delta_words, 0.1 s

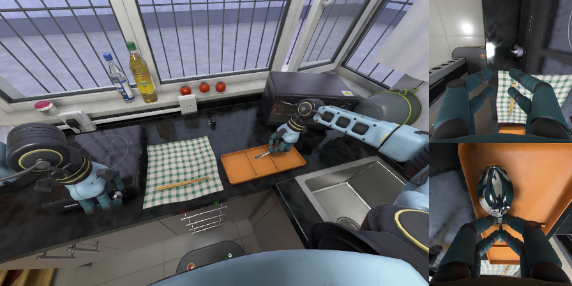R 274 517 396, -27 96 -7, 29 1 -96, 0, tips 19 -4 130, 19 4 130, -19 5 130, -19 -6 130. L -294 412 148, 0 100 0, -25 0 97, 26, tips 19 21 131, 19 -21 131, -19 -21 131, -19 21 131. Base. Head -14 50. Camera 551, 0 77 64, 100 0 0

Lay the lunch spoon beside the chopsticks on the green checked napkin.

R left 13 up 28 near 4 tipaway 0t500509496i500484491m500483490r500518490 L right 0 tipaway 0 open 1t500500500i500500500m500500500r500500500 B500500500 E499500
